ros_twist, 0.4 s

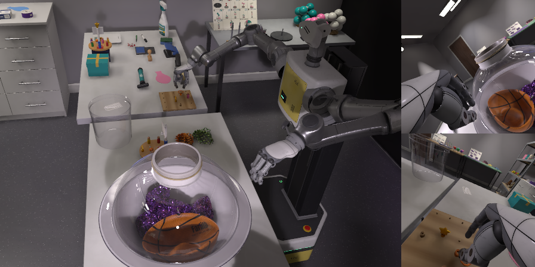R 547 -553 84, 7 21 -98, 99 -15 4, 12, tips 15 30 135, 17 71 135, 7 47 81, -11 44 71. L 505 551 397, 39 15 -91, -85 -31 -42, 8, tips 17 -38 134, 25 -62 136, 7 -63 135, -12 -64 131. Base. Camera 908 1290 1204, -21 -76 -62, -97 23 5

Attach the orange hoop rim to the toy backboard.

right_twist: {linear: {x: -0.003, y: 0.000, z: -0.065}, angular: {x: 0.00, y: 0.00, z: -0.07}}
right_gripper: {position: 0.012}
right_thumb: {thumb_x: 0.000, thumb_y: 0.000, thumb_z: 0.000}
right_index: {index_x: 0.000, index_y: 0.000, index_z: 0.000}
right_middle: {middle_x: 0.000, middle_y: 0.000, middle_z: 0.000}
right_ring: {ring_x: 0.000, ring_y: 0.000, ring_z: 0.000}
left_twist: {linear: {x: 0.000, y: 0.001, z: 0.000}, angular: {x: 0.00, y: 0.00, z: 0.00}}
left_gripper: {position: 0.008}
left_thumb: {thumb_x: 0.000, thumb_y: 0.000, thumb_z: 0.000}
left_index: {index_x: 0.000, index_y: 0.000, index_z: 0.000}
left_middle: {middle_x: 0.000, middle_y: 0.000, middle_z: 0.000}
left_ring: {ring_x: 0.000, ring_y: 0.000, ring_z: 0.000}
cmd_vel: {linear: {x: 0.000, y: 0.000}, angular: {z: 0.000}}
